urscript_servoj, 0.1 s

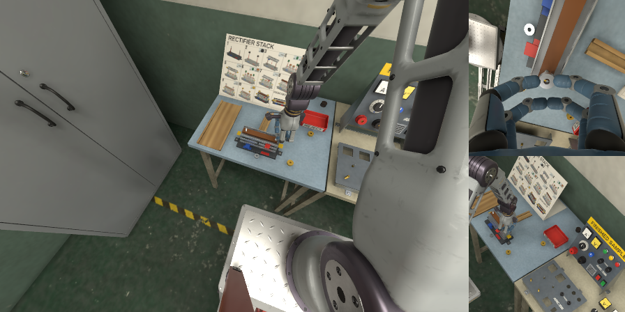R joints -18 41 120 0 19 -1, 641 145 931, 0 0 -100, 95 33 0, 17, tips 18 -16 130, 18 17 131, -18 7 126, -18 -7 126. Torso joints 548. Camera 187 210 1502, 46 15 -88, 31 -95 0
servoj([-0.3147, 0.7102, 2.0947, 0.0000, 0.3356, -0.0180])
rq_move(220)
set_thumb([0.018, -0.016, 0.130])
set_index([0.018, 0.017, 0.131])
set_middle([-0.018, 0.007, 0.126])
set_ring([-0.018, -0.007, 0.126])
set_torso([0.548])

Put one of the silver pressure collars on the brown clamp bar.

servoj([-0.3160, 0.7203, 2.0933, -0.0002, 0.3267, -0.0252])
rq_move(250)
set_thumb([0.018, -0.010, 0.127])
set_index([0.018, 0.006, 0.125])
set_middle([-0.018, 0.006, 0.126])
set_ring([-0.018, -0.006, 0.126])
